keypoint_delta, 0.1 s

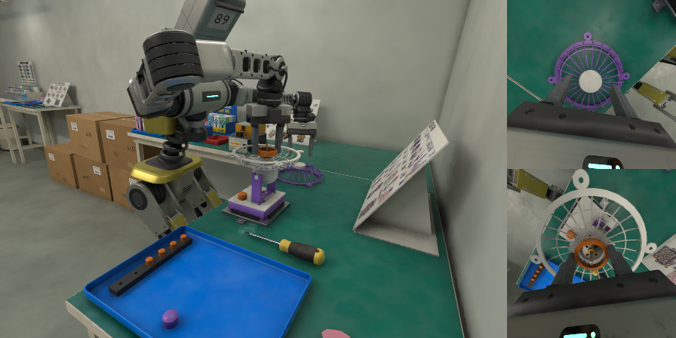R 42 183 702, 0 100 0, 93 0 37, 57. L 194 273 996, 0 97 -26, -100 0 1, 70. Base. Camera 375, 1 33 94, 100 -3 0

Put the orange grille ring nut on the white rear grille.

R500506500509500503490500496 L500500500 B500500500
